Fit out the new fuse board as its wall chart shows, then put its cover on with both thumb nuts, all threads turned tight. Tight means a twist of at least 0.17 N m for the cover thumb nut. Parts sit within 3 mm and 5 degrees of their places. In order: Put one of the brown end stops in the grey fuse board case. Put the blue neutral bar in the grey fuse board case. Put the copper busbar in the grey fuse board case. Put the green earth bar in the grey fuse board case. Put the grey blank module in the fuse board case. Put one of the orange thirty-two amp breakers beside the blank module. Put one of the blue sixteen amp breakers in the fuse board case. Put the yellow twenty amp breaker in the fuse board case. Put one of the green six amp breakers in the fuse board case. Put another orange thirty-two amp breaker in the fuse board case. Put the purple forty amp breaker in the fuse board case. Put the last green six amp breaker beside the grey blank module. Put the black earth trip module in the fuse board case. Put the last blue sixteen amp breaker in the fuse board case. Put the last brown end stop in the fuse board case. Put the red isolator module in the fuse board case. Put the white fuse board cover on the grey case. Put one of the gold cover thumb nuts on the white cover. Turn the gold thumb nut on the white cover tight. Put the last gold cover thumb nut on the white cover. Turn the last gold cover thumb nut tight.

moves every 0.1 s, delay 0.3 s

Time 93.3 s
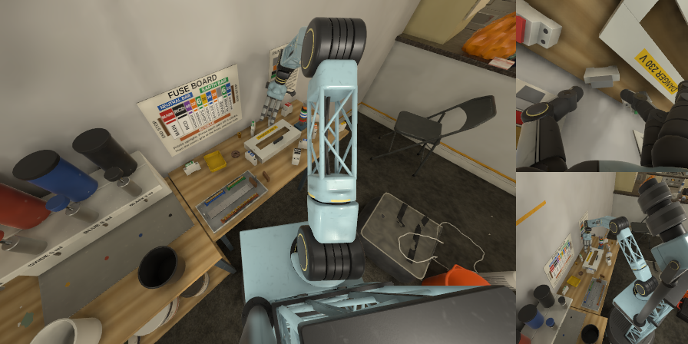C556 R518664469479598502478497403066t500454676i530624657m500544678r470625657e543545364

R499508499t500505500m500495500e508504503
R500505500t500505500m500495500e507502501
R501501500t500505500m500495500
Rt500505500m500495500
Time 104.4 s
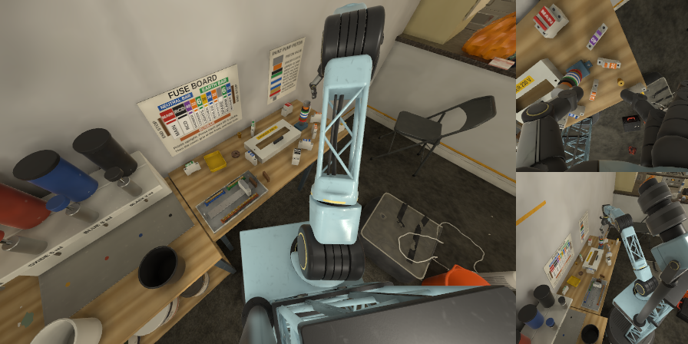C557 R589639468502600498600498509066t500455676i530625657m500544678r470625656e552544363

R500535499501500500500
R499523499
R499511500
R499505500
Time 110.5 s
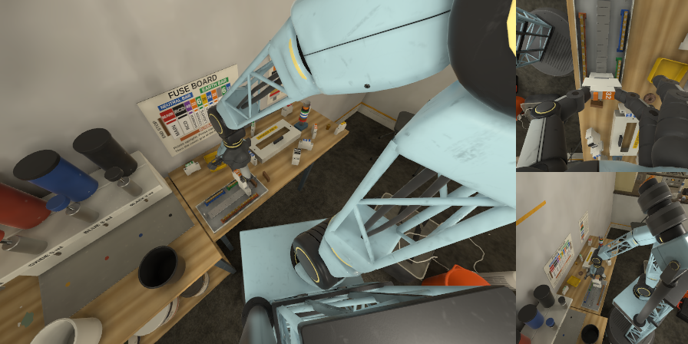C556 R480645341499600503434497575037t500470675i530595676m500530678r470594676e541500274

R500532500
R500522500
R500512500
R501506500
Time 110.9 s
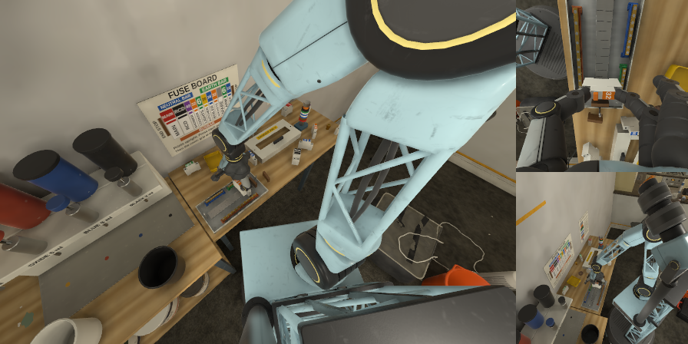C557 R479662341499600502434498575037t500470675i530595676m500530678r470594676e533502287

hold
hold
hold
R504502502501499501500
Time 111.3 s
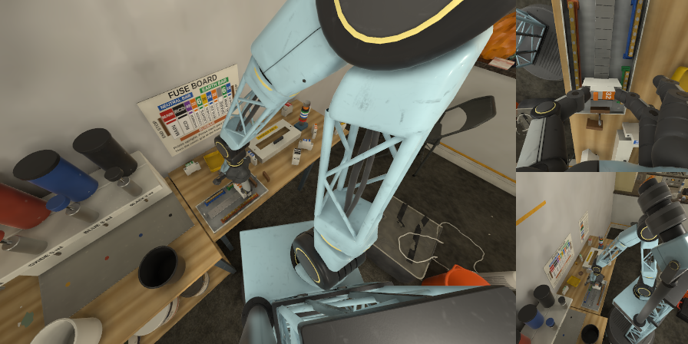C556 R479667341498600502434497575037t500470675i530595676m500530678r470594676e529504293

R508503504
R507504503501499501500
R502504502
R500503500
R500502500
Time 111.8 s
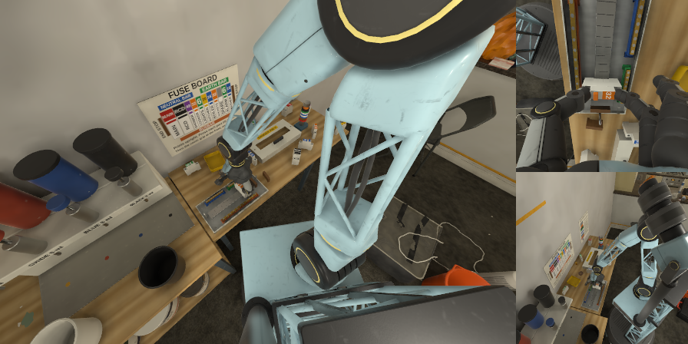C556 R481667342497600503433496574037t500470675i530595676m500530678r470594676e530504293

R500502500
R499503501500500500500
R499503501
R499504501
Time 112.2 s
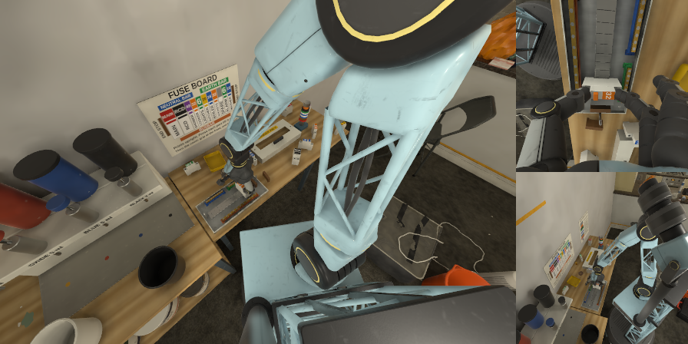C556 R481668342497600504433495574037t500470675i530595676m500530678r470594676e529504294

R500508501
R500512501
R500514501
R500514501
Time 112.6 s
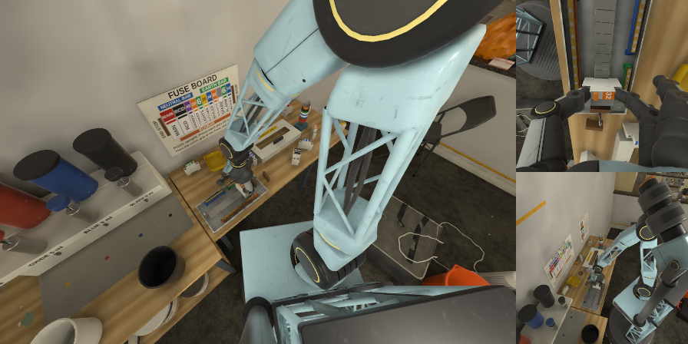C556 R481669342497600503433495575037t500470675i530595676m500530678r470594676e529504295

R500514501
R500514501t500537484m500443468
hold
hold
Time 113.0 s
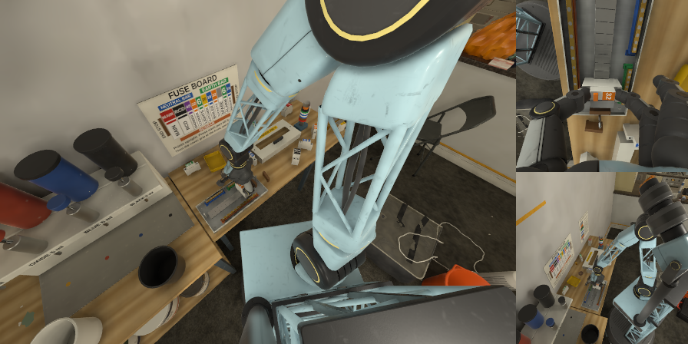C556 R481671343497600504433495574037t500470674i530595676m500530677r470594676e528505297

R500508500
R500502500499500499500
R500500500
R500498500
hold
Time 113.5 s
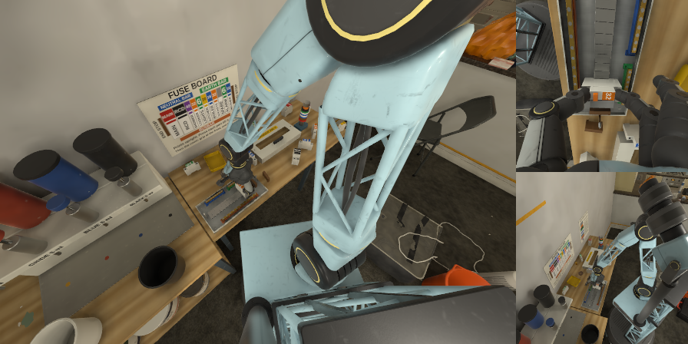C556 R481670342497600504433495575037t500469674i530595676m500530677r470594676e528504296

R500497500
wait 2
R501498499499499500500t500520493m500468488
Rt500501500m500499500
Rt500499500m500500501
R500498500500500499500m500499500
